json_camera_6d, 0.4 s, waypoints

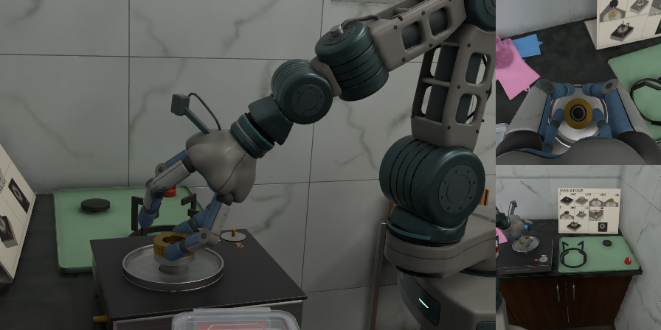R -120 76 892, -73 66 20, 51 32 80, 54, tips 0 -22 158, 23 0 158, 0 51 158, -52 0 158. Base. Camera 453, 5 -97 -26
{"arm": {"position": [-0.120, 0.076, 0.892], "rotation": [-0.463, -0.679, 0.570, 0.508, 0.323, 0.798], "gripper": 0.054, "thumb": [0.000, -0.022, 0.158], "index": [0.023, 0.000, 0.158], "middle": [0.000, 0.051, 0.158], "ring": [-0.052, 0.000, 0.158]}, "base": [0.000, 0.000, 0.000]}

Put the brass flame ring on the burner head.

{"arm": {"position": [-0.122, 0.075, 0.891], "rotation": [-0.464, -0.679, 0.570, 0.508, 0.323, 0.798], "gripper": 0.099, "thumb": [0.000, -0.054, 0.158], "index": [0.054, 0.000, 0.158], "middle": [0.000, 0.077, 0.157], "ring": [-0.079, 0.000, 0.157]}, "base": [0.000, 0.000, 0.000]}
